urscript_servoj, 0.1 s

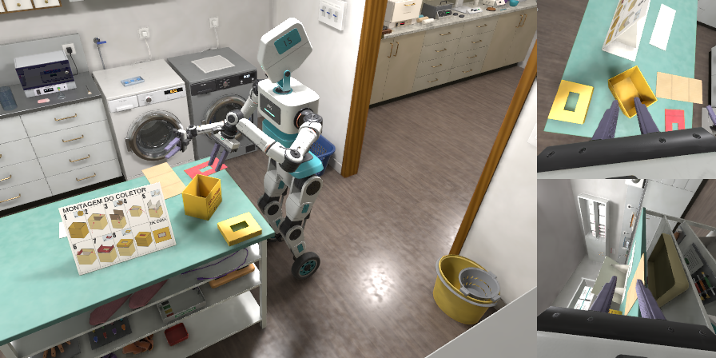R joints 12 27 11 65 -62 56 -12, 610 -352 49, 82 58 0, 5 -7 -100, 44. L joints 87 40 -62 103 -104 99 77, 542 171 259, 40 -11 -91, 29 -93 24, 36. Torso joints 390. Base. Camera 1104 1588 1348, -41 -68 -61, -86 51 1
servoj([0.2080, 0.4792, 0.1957, 1.1264, -1.0777, 0.9822, -0.2156]) # right
rq_move(166) # right
servoj([1.5203, 0.7025, -1.0783, 1.7895, -1.8168, 1.7246, 1.3449]) # left
rq_move(183) # left
set_torso([0.390])
set_base([0.000, 0.000, 0.0000])

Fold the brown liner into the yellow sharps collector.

servoj([0.3485, 0.4482, 0.1781, 0.8439, -1.0578, 1.0332, -0.3211]) # right
servoj([1.5011, 0.7196, -1.0730, 1.8269, -1.8238, 1.7088, 1.3834]) # left
set_base([0.000, 0.000, 0.0001])
